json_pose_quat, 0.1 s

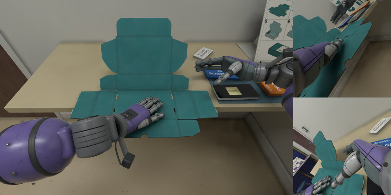R 594 -204 851, -22 95 -24, 97 21 -8, 96, tips 15 -12 123, 21 105 124, 4 106 126, -12 106 122. L 460 10 722, 21 -14 -97, -79 56 -26, 30, tips 56 -104 74, 26 -144 97, 4 -154 101, -18 -145 98. Base. Head 0 47. Camera 206 0 1143, 68 0 -73, 0 -100 0
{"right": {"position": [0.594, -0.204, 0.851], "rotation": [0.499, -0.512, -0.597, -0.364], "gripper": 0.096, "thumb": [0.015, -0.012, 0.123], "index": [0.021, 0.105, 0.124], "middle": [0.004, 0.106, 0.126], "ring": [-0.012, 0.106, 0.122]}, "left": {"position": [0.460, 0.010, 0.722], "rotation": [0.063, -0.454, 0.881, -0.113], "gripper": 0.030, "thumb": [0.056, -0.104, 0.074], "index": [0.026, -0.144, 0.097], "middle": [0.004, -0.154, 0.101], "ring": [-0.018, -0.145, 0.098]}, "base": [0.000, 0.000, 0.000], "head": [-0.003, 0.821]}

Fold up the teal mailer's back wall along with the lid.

{"right": {"position": [0.595, -0.203, 0.849], "rotation": [0.500, -0.513, -0.596, -0.363], "index": [0.021, 0.105, 0.125]}, "left": {"position": [0.458, 0.013, 0.708], "rotation": [0.040, -0.460, 0.884, -0.078], "gripper": 0.015, "thumb": [0.056, -0.104, 0.075], "index": [0.025, -0.140, 0.100], "middle": [0.003, -0.134, 0.118], "ring": [-0.016, -0.142, 0.101]}}
